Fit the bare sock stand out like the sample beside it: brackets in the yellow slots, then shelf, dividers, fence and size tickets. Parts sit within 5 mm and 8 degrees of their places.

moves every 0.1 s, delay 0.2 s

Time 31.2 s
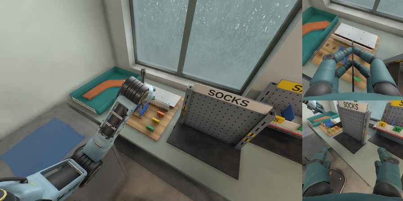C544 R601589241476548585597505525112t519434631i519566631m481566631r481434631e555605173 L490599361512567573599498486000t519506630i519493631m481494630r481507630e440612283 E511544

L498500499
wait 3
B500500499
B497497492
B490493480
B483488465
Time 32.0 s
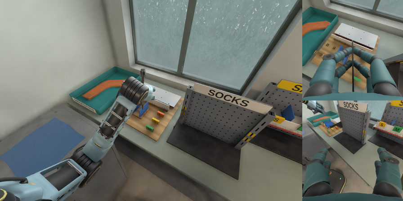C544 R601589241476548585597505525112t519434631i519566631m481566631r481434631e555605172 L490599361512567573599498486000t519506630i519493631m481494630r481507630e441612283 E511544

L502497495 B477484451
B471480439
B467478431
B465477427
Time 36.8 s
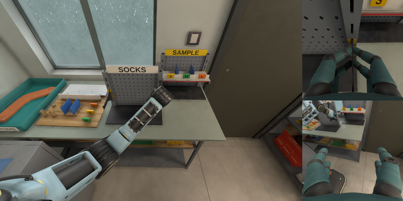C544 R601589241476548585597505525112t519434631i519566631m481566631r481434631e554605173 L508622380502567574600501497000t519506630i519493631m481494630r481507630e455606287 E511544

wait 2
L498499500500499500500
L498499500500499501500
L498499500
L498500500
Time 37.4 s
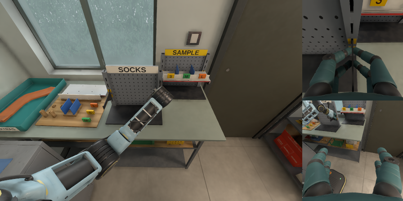C544 R601589241476548585597505525112t519434631i519566631m481566631r481434631e554605173 L508622380501567574600501497000t519506630i519493631m481494630r481507630e455606287 E511544

L499500500
L499499499500500499500
L500499499500500498500
Lt500481489i500532477r500469477
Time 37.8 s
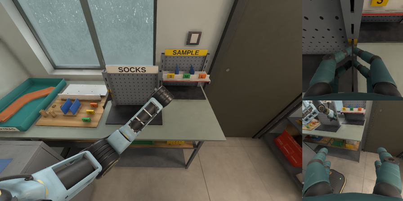C544 R601589241476548585597505525112t519434631i519566631m481566631r481434631e554605173 L508623380500567574600502498000t519506630i519493631m481494630r481507630e455606287 E511544

hold
L498499499
hold
hold
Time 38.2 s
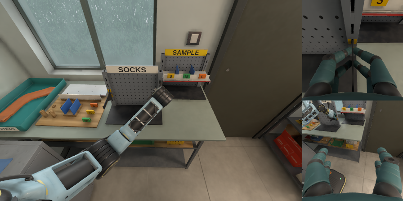C544 R601589241476548585597505525112t519434631i519566631m481566631r481434631e554605173 L508623380501568574600500498000t519506630i519494631m481494630r481507630e455606287 E511544

L499499499500500501500
L500499499500500502500
L500499499500500501500
L499499499
L498499500500500499500
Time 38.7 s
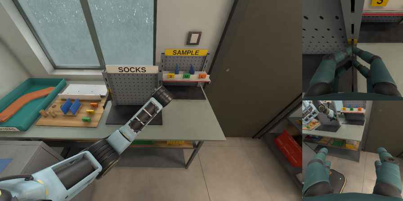C544 R601589241476548585597505525112t519434631i519566631m481566631r481434631e554605173 L508622380500568574600502498000t519506630i519494631m481494630r481507630e456606288 E511544

L498499502
L499499503
L499499504
L499500504
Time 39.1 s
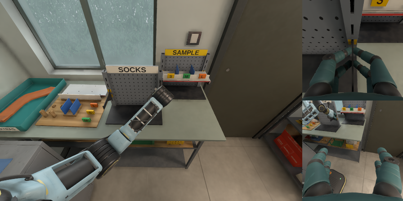C544 R601589241476548585597505525112t519434631i519566631m481566631r481434631e554605173 L508622381501568574600501498000t519506630i519494631m481494630r481507630e456606288 E511544

L499500503
L499502502
L499504501
L499505500
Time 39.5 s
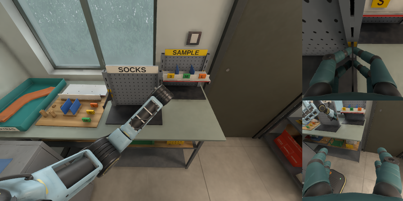C544 R601589241476548585597505525112t519434631i519566631m481566631r481434631e554605173 L508623382501568574600501498000t519506630i519494631m481494630r481507630e456605288 E511544

L499505499
L499505499
L498504499
hold
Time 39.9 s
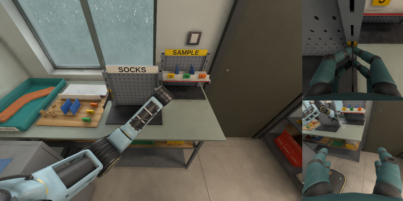C544 R601589241476548585597505525112t519434631i519566631m481566631r481434631e554605173 L508625383501568574600501498000t519506630i519494631m481494630r481507630e456605288 E511544

hold
hold
L499499499
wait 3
L499500499t500486494i500524486m500523487r500477486
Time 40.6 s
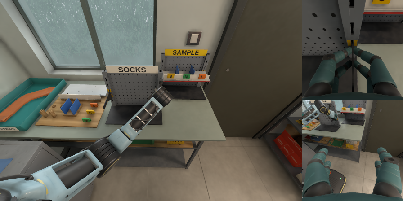C544 R601589241476548585597505525112t519434631i519566631m481566631r481434631e554605173 L508625383501568574600501498000t519506630i519493631m481494630r481507630e456605288 E511544

Lt500496499i500507497m500507497r500493497
L498501499t500501500i500499500m500499500r500501500
Lt500503500i500497500m500497500r500503500
Lt500505500i500495500m500495500r500505500
L499501500t500518499i500481499m500481499r500519499
Lt500528500i500471500m500471500r500529500
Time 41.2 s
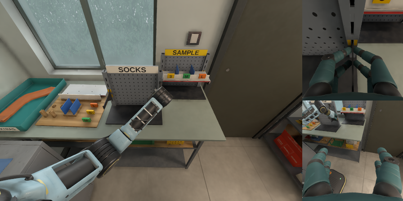C544 R601589241476548585597505525112t519434631i519566631m481566631r481434631e554605173 L508625383501568574600501498004t519510631i519490631m481491631r481510631e456605288 E511544

Lt500534500i500464500m500464500r500536500
Lt500534500i500462500m500462500r500538500
Lt500527500i500469499m500468499r500528500
Lt500516500m500480499r500519499
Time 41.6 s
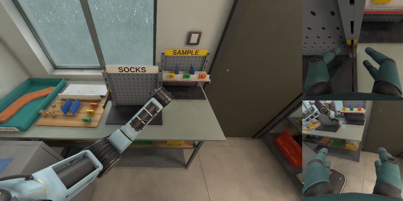C544 R601589241476548585597505525112t519434631i519566631m481566631r481434631e554605173 L508626383501568574600501498078t519548632i519454632m481454632r481547632e456605288 E511544

Lt500509499
hold
hold
L498497498t500501500
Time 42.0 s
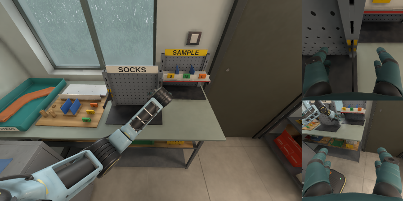C544 R601589241476548585597505525112t519434631i519566631m481566631r481434631e554605173 L508626383501568574600501498112t519565631i519435631m481434631r481566631e456605288 E511544

L498490495
L498481490
L499470484
L495464479499502501500
L485466474497507503500
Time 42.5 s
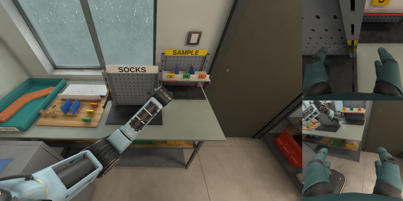C544 R601589241476548585597505525112t519434631i519566631m481566631r481434631e554605173 L508622381501568574600501498112t519566631i519434631m481434631r481566631e456606287 E511544

L473473471495512506500e475508498
L464482471493516507500
L460489472492518508500
L459493474492519509500
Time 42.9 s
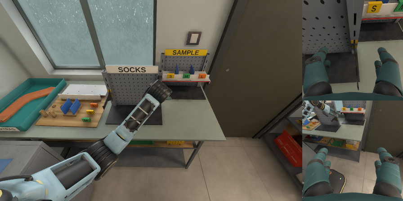C544 R601589241476547585597505525112t519434631i519566631m481566631r481434631e554605173 L502611372505570571599505488112t519566631i519434631m481434631r481566631e449609287 E511544

L459494474491520509500
L460495474491520509500
L460494475491520509500
L460495475491519509500
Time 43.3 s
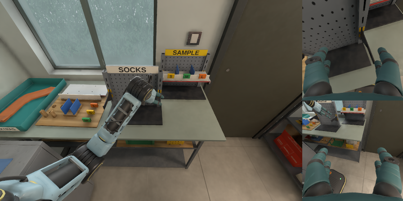C544 R601589241476547585597505525112t519434631i519566631m481566631r481434631e555605173 L489609363513578562593512465112t519566631i519434631m481434631r481566631e437611285 E511544

L459495475491519509500
L460495474491519509500e467495498
L460495474491519509500e461490500
L460495474491519509500e454484501
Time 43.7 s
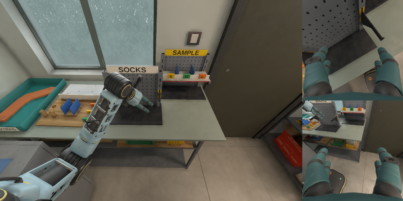C544 R601589241476547585597505525112t519434631i519566631m481566631r481434631e555605173 L476607354518585550581516444112t519566631i519434631m481434631r481566631e427611283 E511544

L459495475491519510500e449478500
L459495475491520509500e447473497
L460495475491520509500e447469494
L460495474491519509500e448466491
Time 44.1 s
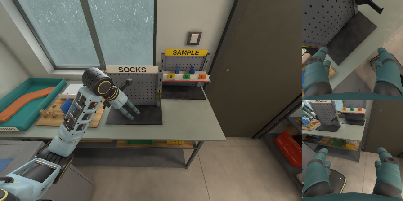C544 R601589241476547585597505525112t519434631i519566631m481566631r481434631e555605173 L463606345518591537564518425112t519566631i519434631m481434631r481566631e410604283 E511544

L461495474491519509500e450463488
L462495475491518508500e453460485
L466495477492517508500e458459483
L472496482493514506500e468465485
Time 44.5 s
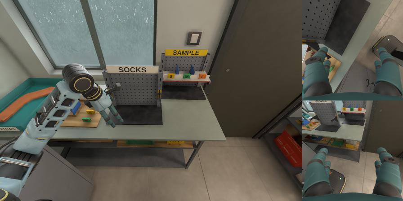C544 R601589241476547585597505525112t519434631i519566631m481566631r481434631e555605173 L449604336515596524543516411112t519566631i519434631m481434631r481566631e393592279 E511544

L480497487495510504500e479474489
L489498493e489487493
Le496494498
hold
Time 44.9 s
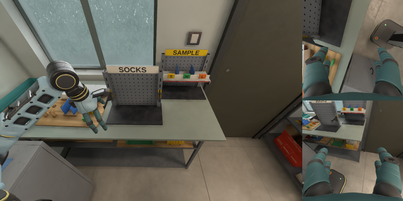C544 R601589241476547585597505525112t519434631i519566631m481566631r481434631e555605173 L440603330512598515527512404112t519566631i519434631m481434631r481566631e384582274 E511544

L500500500500500501500
L500500499
hold
hold
